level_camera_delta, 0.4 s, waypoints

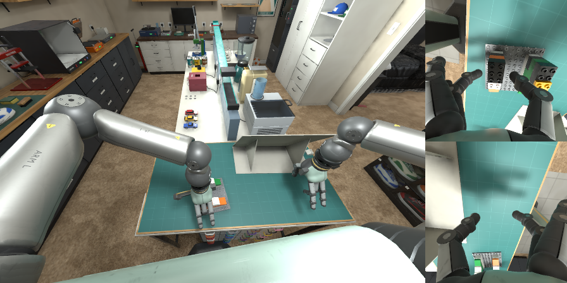R 381 585 266, 0 100 0, 23 0 -97, 59, tips 0 -39 145, 23 102 129, 0 38 146, -23 102 129. L -43 613 197, 0 100 -2, -22 2 98, 50, tips 0 34 144, 23 -90 138, 0 -33 146, -23 -90 139. Base. Camera 718, 0 76 65, 100 0 0

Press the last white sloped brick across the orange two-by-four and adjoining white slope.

R500500500500500500501t500499500i500499501m500500500r500500500 L500459500500500500510t500506500i500488491m500495501r500487490 B500500500
